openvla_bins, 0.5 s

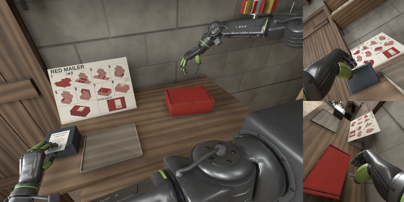R 208 -156 796, 7 82 57, -100 3 7, 33, tips 15 23 124, 21 71 125, 4 71 125, -13 72 122, -27 73 109. L -377 186 577, -1 -14 99, 19 97 14, 8, tips 15 -34 124, 21 -58 125, 4 -57 125, -13 -56 121, -28 -56 110. Base. Camera 1379, -8 -81 -57

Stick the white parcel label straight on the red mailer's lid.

128 126 129 127 128 126 91 128 128 128 128 128 128 128 128 128 128 128 128 128 128 128 122 95 118 100 132 123 0 128 124 128 128 131 128 128 130 128 128 132 128 129 128 128 128 128 128
